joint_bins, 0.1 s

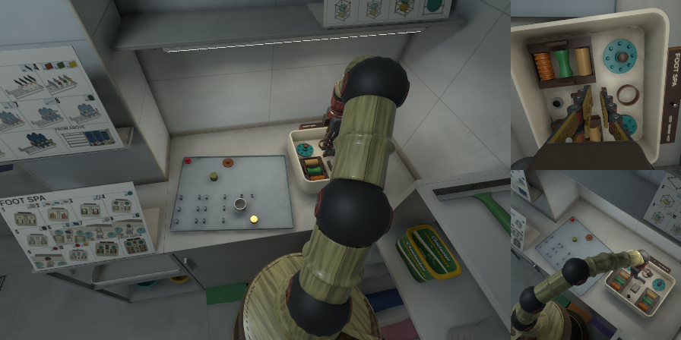R joints 49 28 28 74 0 49 -110, 468 -500 961, 0 -1 -100, 88 -48 1, 15. Torso joints 255. Base. Camera 38 144 1738, 50 -32 -81, -54 -84 0

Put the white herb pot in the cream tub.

123 119 132 138 128 123 142 107 128 128 128 128
